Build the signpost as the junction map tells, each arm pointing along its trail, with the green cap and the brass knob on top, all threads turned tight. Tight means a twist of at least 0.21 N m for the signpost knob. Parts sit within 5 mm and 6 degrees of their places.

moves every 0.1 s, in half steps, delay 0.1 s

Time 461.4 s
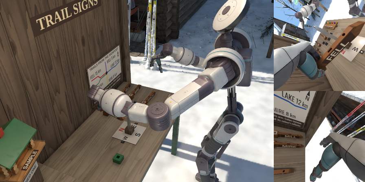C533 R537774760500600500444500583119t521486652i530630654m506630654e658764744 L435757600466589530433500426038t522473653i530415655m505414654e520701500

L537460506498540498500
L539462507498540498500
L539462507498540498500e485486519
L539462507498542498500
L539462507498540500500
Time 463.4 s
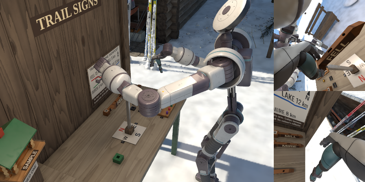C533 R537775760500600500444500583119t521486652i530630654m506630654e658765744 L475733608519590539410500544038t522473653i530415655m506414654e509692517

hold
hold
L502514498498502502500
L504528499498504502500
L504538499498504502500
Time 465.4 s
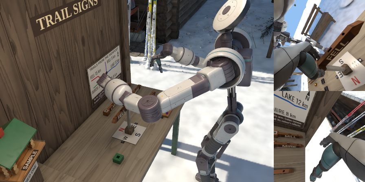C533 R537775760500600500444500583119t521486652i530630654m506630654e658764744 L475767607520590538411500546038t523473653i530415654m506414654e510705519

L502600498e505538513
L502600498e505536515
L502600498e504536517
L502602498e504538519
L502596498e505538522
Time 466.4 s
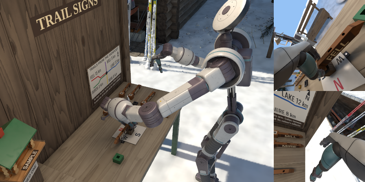C533 R536775760500600500444500583119t521486652i530630654m506630654e658764744 L476811607520590538411500546038t523473653i530415654m507415654e513722528

L502510498
hold
hold
hold
hold
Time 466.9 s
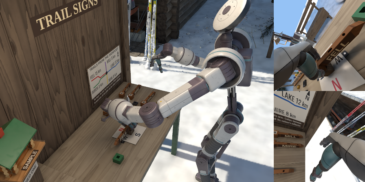C533 R537775760500600500444500583119t521486652i530630654m506630654e658764744 L476812607519590538411500545038t522474653i529416654m507415654e513722528

hold
Rm500499500
Ri497500500m500482500 Li500519494
Ri495500500m501443481
Ri493500499m502433457
Ri494500499m502448443
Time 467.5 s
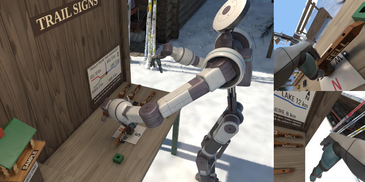C533 R537775760500600500444500583096t521486652i525629653m506576636e658764744 L476812607519590538411500545038t522474653i529416654m507415654e513722528

Rm502478457
hold
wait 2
Rm500500499
hold
R495502495500504502500t500502501i500490502 Lt502480496i500512497m500505499
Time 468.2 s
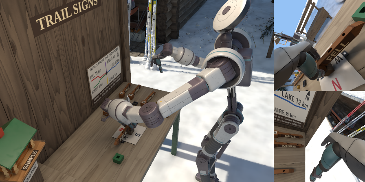C533 R537774760500600500444500583085t522486652i521629653m508554593e658764744 L476812607519590538411500545038t522474653i529416654m507415654e513722528

R488510483497510503500t500506501i500487502 Lt500497500i500502500m500501500
R477520468495516505500t500509501i500485501 L502502498t500501500i500499500m500499500
R464530453494522509500t500511501i500488500
R454536440495528513500t500511501i500489500 Lt500499500i500499500m500498500
R450542431495532515500i500490500 L500500502t500499500i500498500
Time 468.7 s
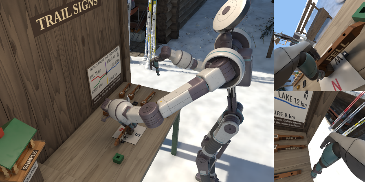C533 R528781749492600496460500592060t522501654i521608654m508554593e651772735 L476813607519591538411500546043t521477654i529414654m507414655e513722528

R449546429495534515500t500504498i500489500e451544425 Lt501502500i500496500m500496500
R449548427496536516500t500506499i500494500e452540423 L498500500t500505499i500492500m500492500
R449550427496536516500t500509499i500495500e453540418 L498500500t500509499i500489500m499489500
R449550427498536518500t500510500e456538412 Lt500506500m499491500
R449552427498536518500t500511500e457532410 L498496498t500502500i500495500
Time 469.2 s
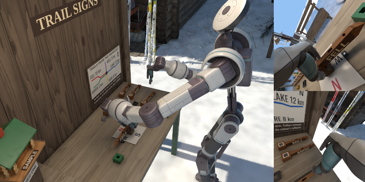C533 R516792732477597497488501599046t522510653i521598654m508554593e639782714 L476813607519591538411500546061t521484653i529403654m506403655e513722528

R449554425500534516500t500503500i500497500e457526410 L496486491
R449554427500534516500t500510500i501488499m500500497e457522410 L490474479
R449556427502536517500t500501500i500499500m501500500e457518408 L483458465
R449556427504536517500t500501500i500501500m500500501e457514410 L481450457500496500500
R451558427504536517500t499500500i499506501e456508412 L491458457498488500500
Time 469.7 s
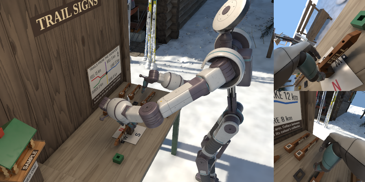C533 R502805714463593507519501598036t522518653i522594654m509554592e627788691 L472804601519591538411500545062t522484653i529402654m506401655e513717523

R456562433505534515500 L505476458496478499500
R460558442505530515500t500501500 L513478454496470501500
R467550454505524513500e465490465 L514470446496464501500
R480542469504520509500e474490496 L519470443496460501500
R491530488503514505500e483492502 L521470443496460501500
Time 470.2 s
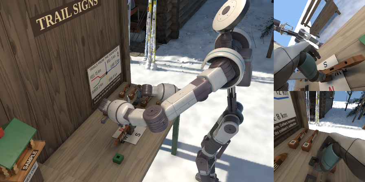C533 R493819700455587521544501590037t521518653i521597655m508554593e618787677 L475796587506593537401500516062t522484653i529402654m506401655e520712505

R499520496 L521470445496462499500
L521468445496462499500
L521470445496460499500
L521472445496460499500
L521470445497462497500e548450435
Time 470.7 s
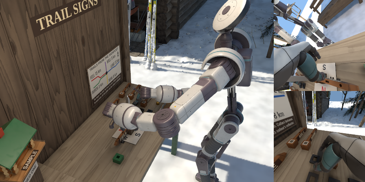C533 R493821700455587522545501589037t521518653i521597655m508554593e617786677 L480790574494594533401499484062t522484653i529402654m506401655e532702486

L523470446497462497500
L524468448497462497500
L524468448497460497500
L524468448497460497500
L524470448497462497500
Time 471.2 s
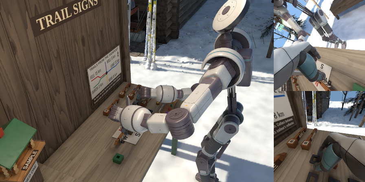C533 R493821700455587522545501589037t521518653i521597655m508554593e617787677 L486781559485596524415500448062t522484653i529402654m506401655e546689471

L524470448497462497500
L520474457497468497500
L512486474498482498500
L504496493
hold
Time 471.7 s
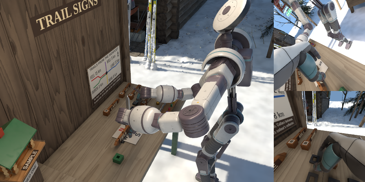C533 R493820700455587522545501589037t521518653i521597655m508554593e617787677 L490777552482596519426500433062t522484653i529402654m506401655e556680464

hold
hold
L511488480498484498500
L521474460498468498500
L528466447497462497500
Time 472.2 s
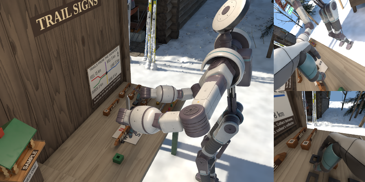C533 R492821700455587522545501589037t521518653i521597655m508554593e617787677 L492773547481597516436500423062t522484653i529402654m506401655e561675461

L528466449497462497500
L526468450497460495500
L524468450499460496500
L522468450499462496500
L522468450499462494500e565454484
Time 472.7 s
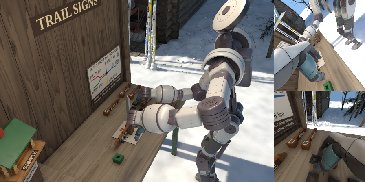C533 R492821700455587522545501589037t521518653i521597655m508554593e617787677 L498766535481598507463499407062t522484653i529402654m506401655e577660456

L518466449499462494500
L507468452499460496500
L480478471499460496500
L456496494501462494500
L442512513501462494500
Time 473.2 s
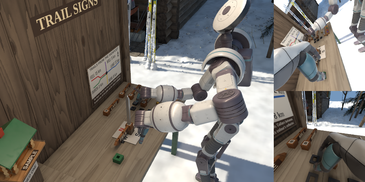C533 R493821700455587522545501589037t521518653i521597655m508554593e617787677 L495760527485599500500500400062t522484653i529402654m506401655e586653454

L439520523501462496500
L444520530501462496500
L448522531501462496500
L450524532501460496500
L447526533503460497500
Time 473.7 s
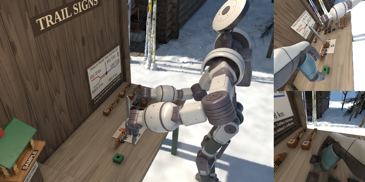C533 R493820700455587522545501589037t521518653i521597655m508554593e617787677 L481766533491600496535499406062t522484653i529402654m506401655e575657457

L447528533502460498500
L447528533502462498500
L450528532503462497500
L450528532503462497500
L450530532502460498500
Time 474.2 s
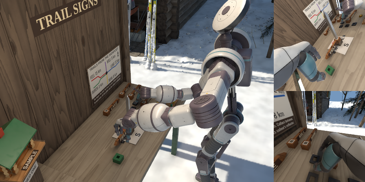C533 R493821700455587522545501589037t521518653i521597655m508554593e617787677 L469773540496600496562499421062t522484653i529402654m506401655e565665460

L450532532504460499500
L450532530504462499500
L451534528504462499500
L448536529502462498500
L443540532502464498500
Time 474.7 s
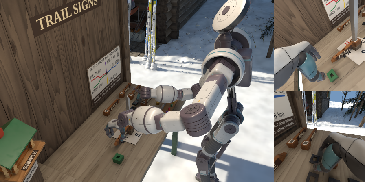C533 R493820700455587522545501589037t521518653i521597655m508554593e617787677 L455782549501600499586499450062t522484653i529402654m506401655e556680464

L438548537502476500500
L436554537
L444550530
L458538521
L479520512
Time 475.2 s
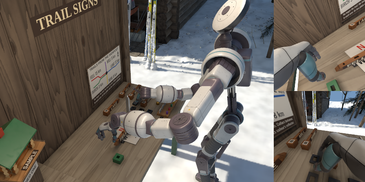C533 R492821700455587522545501589037t521518653i521597655m508554593e617787677 L442793556501600500590499456062t522484653i529402654m506401655e547699473

hold
L500500500
hold
hold
hold
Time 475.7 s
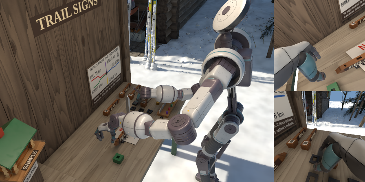C533 R493821700455587522545501589037t521518653i521597655m508554593e617787677 L442794556500600500590500456062t522484653i529402654m506401655e546701473

L498500500
L498500498
hold
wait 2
R498506500
R494514499500502500500
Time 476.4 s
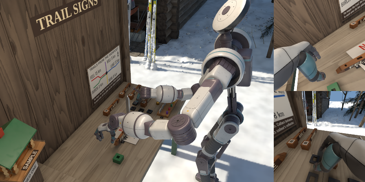C533 R493821700455587522545501589037t521518653i521597655m508554593e617787677 L441794556500600500590500456062t522484653i529402654m506401655e546701473

R492520500e489492504
R489522502500502498500e487490513
R489522504e487490520
R493524505e490494518
R492514506e493496515
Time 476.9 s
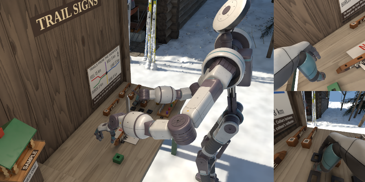C533 R490826700456587523546500589037t521518653i521597655m508554593e614785679 L442794556500600500590500456062t522484653i529402654m506401655e546701474

R493508503
hold
R500502500
hold
hold
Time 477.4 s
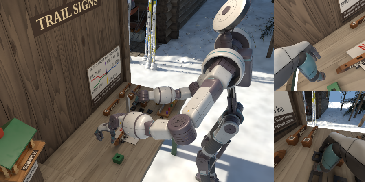C533 R489828701456587523546500589037t522518653i521597655m508554593e613784680 L441794556500600500590500456062t522484653i529402654m506401655e546701474

Rt500502500i500498499
Rt500505500i501494500
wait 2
Rt499504500i500495500
Rt499504500i500494500
Ri500494500
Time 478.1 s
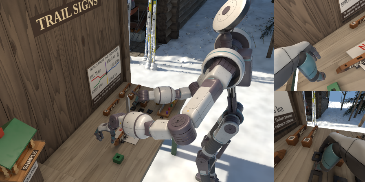C533 R489828701456587522546500589028t522523653i522589655m508554593e613784680 L441794556500600500590500456062t522484653i529402654m506401655e546701474

Rt499504500i500494500
Rt500505500i501494500
Ri501494500
Rt499501500i500498500
Rt500508499i501493498m500500498
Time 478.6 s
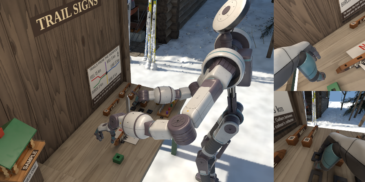C533 R489828701456587522546501589023t522525654i523583655m508554593e613784680 L441794556500600500590500456062t522484653i529402654m506401655e546701474

Rt500515497i502486496m500499496
Rt501521495i503481494
Rm500500496
R500496500t501521496i503481495m500500496
R500490500t501520496m500500496
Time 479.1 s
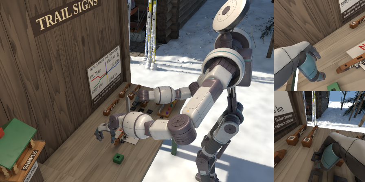C533 R490828701456587522546500589020t522527653i523581655m509554588e613785680 L441794556500600500590500456062t522484653i529402654m506401655e546701474

R498482500t501517497i502484496m500500496
R498474500500498500500t501511498i501489497m500500496
R498462489500490500500t501509499i501491498m500500496
R499450479500482500500m500500496
R498434463500472500500m500501497e519502525
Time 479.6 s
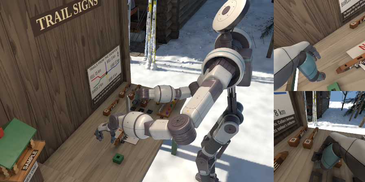C533 R489820699455587520540500591021t522527654i523582655m509554581e614785681 L441794556500600500590500456062t522484653i529402654m506401655e546701473

R497424450500464500500t501510498m500501498e518502529
R494420443500462500500t501511498i501490498m500502498e514500528
R493422439500462500500t501513497i501488497e509498525
R491420439500462502500t502514497i502486496e502496525
R492420437500460502500t501516497i502484496
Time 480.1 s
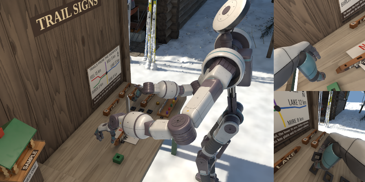C533 R488801686451587506513500599021t522527653i523582655m509556578e617784688 L441794556500600500590500456062t522484653i529402654m506401655e546700474

R493424439500460500500t502518496i503482495
R491420439500460500500t502520496i503481495
R492422437498462500500e481484520
R492426435498462500500e477484519
R490424434498460500500e473482519
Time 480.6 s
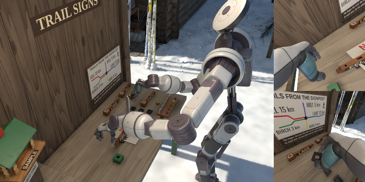C533 R486781669452587489478500598021t522528653i523582655m509556578e613781693 L441794556500600500590500456062t522484653i529402654m506401655e546700474

R490426434498460500500e469482511
R490422434500462502500e465478510
R491426432498462500500e461478508
R491426432498460500500e458476505
R489426432498460500500e453470510
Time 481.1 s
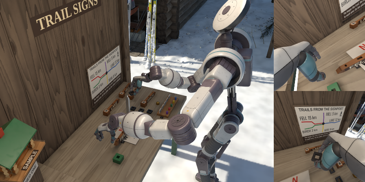C533 R485762651458587473447500585021t522528653i523582655m509556578e603776695 L442794556500600500590500456062t522484653i529402654m506401655e546701474

R489426432500460502500e442448540
R487426429500460502500e430420572
R489428432498462500500e426406582
R489432432497462497500e434420548
R490444436497466497500e448448511
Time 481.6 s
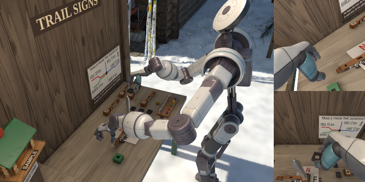C533 R482742630471587460419500559021t522528653i523582655m509556578e587758707 L441794556500600500590500456062t522484653i529402654m506401655e546701474

R491454441498470500500
R492474455498478500500
R495492470498484500500
R497502487
Rt502513497i502486496
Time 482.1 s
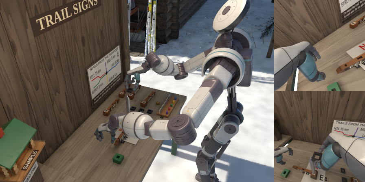C533 R481736620479587455410501544021t522528653i523582655m509556578e581753705 L441794556500600500590500456062t522484653i529402654m506401655e546701474

Rt501508499i501491498
hold
hold
Rt501510498
R497502495
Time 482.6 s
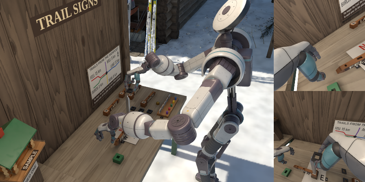C533 R481736620479587455410501544022t522526654i523582655m509556578e581753705 L441794556500600500590500456062t522484653i529402654m506401655e546701474

R489504487500500502500
R483506478
R481510475
R483512476
R488514483
